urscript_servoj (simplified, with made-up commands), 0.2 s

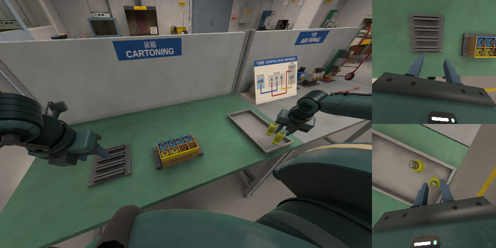R joints 53 108 -73 106 77 -59 -117, 311 -613 87, 19 -28 -94, -83 -56 0, 30. L joints 93 48 -84 128 -102 87 66, 412 136 184, 33 -8 -94, -25 -97 0, 50. Torso joints 362. Base. Head -23 41. Camera 107 -33 497, 69 -29 -66, -39 -92 0
right: servoj([0.9183, 1.8860, -1.2727, 1.8563, 1.3370, -1.0261, -2.0368])
right: rq_move(187)
left: servoj([1.6226, 0.8298, -1.4667, 2.2271, -1.7754, 1.5192, 1.1458])
left: rq_move(140)
set_torso([0.362])
set_base([0.000, 0.000, 0.0000])
set_head([-0.3992, 0.7191])

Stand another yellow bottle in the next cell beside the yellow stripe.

right: rq_move(255)
set_base([0.000, 0.000, -0.0001])
set_head([-0.3976, 0.7192])
